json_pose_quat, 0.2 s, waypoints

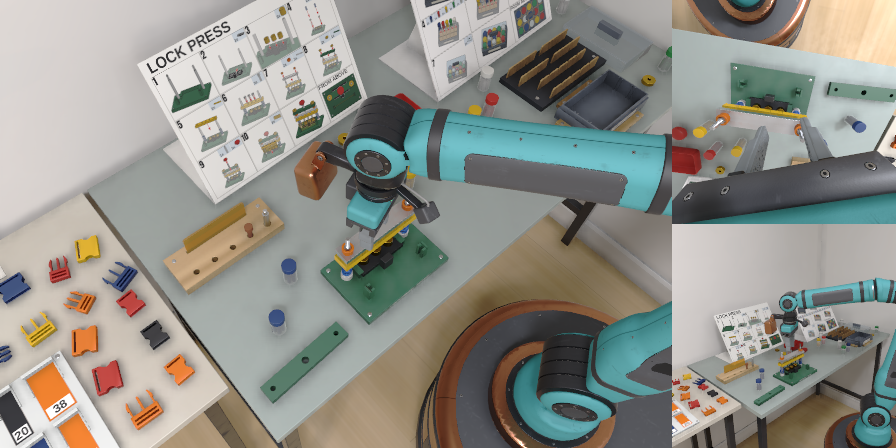R 483 72 170, -1 -1 -100, -2 100 -1, 45. Camera 304 525 949, 26 -47 -84, -88 -48 0
{"arm": {"position": [0.483, 0.072, 0.170], "rotation": [0.003, 0.008, -1.000, 0.006], "gripper": 0.045}}

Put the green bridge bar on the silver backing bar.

{"arm": {"position": [0.491, 0.146, 0.153], "rotation": [0.001, 0.083, -0.997, 0.000]}}
